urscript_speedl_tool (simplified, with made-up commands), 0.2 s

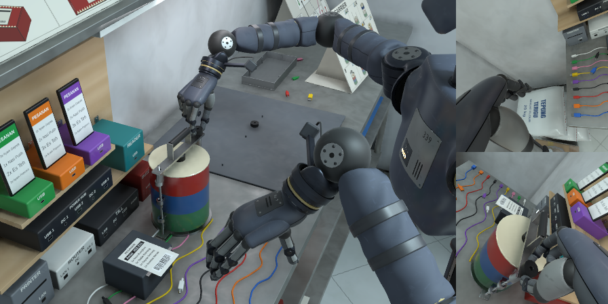R -62 746 1206, -6 99 -11, -56 -12 -82, 11, tips 15 30 124, 16 67 125, 6 45 62, -10 43 56, -22 42 51. L 50 598 597, 0 100 0, 100 0 9, 96, tips 15 12 123, 21 -106 124, 4 -106 125, -13 -107 122, -28 -104 102. Base. Camera 973, 1 56 83, 100 -2 0

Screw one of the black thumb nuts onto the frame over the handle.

right: speedl(in_tool([0.003, -0.004, -0.004, -0.02, 0.00, 1.46]), a=5)
right: rq_move(255)
right: set_thumb([-0.004, -0.039, 0.010])
right: set_index([-0.006, 0.040, 0.011])
right: set_middle([0.000, 0.000, 0.000])
right: set_ring([0.000, 0.000, 0.000])
right: set_little([-0.003, 0.004, -0.009])
left: speedl(in_tool([0.000, 0.000, 0.000, 0.00, 0.00, 0.00]), a=5)
left: rq_move(0)
left: set_thumb([0.000, 0.000, 0.000])
left: set_index([0.000, 0.000, 0.000])
left: set_middle([0.000, 0.000, 0.000])
left: set_ring([0.000, 0.000, 0.000])
left: set_little([0.000, 0.000, 0.000])
set_base([0.000, 0.000, 0.00])
